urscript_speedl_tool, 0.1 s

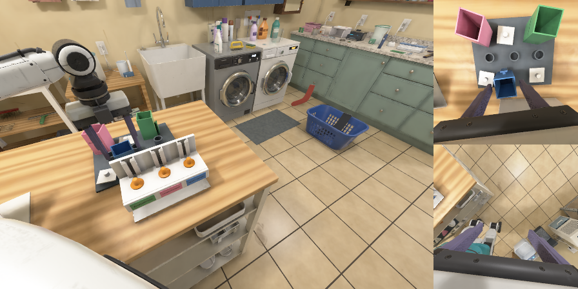R 348 145 84, 0 100 0, 92 0 -39, 128. L -293 364 371, 0 100 -1, 81 1 58, 78. Head 23 43. Camera 468, 0 68 73, 100 0 0

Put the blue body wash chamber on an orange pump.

speedl(in_tool([0.000, 0.000, 0.000, 0.00, 0.00, 0.00]), a=5) # right
rq_move(0) # right
speedl(in_tool([-0.003, -0.003, 0.036, 0.00, 0.00, 0.00]), a=5) # left
rq_move(100) # left
set_head([0.00, 0.00])
